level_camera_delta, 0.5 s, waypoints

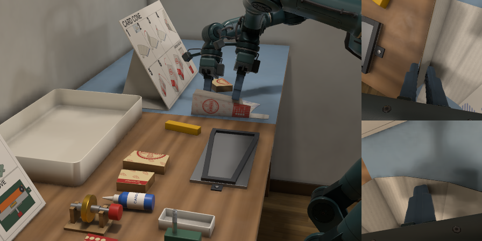R 83 522 1472, -11 91 -41, 22 42 88, 0. L 162 471 1358, -22 93 -31, 7 33 94, 14. Base. Camera 1317, 0 37 93, 100 -1 0

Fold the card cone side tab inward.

R501504499500500499500 L501493500508501498504 B500500500
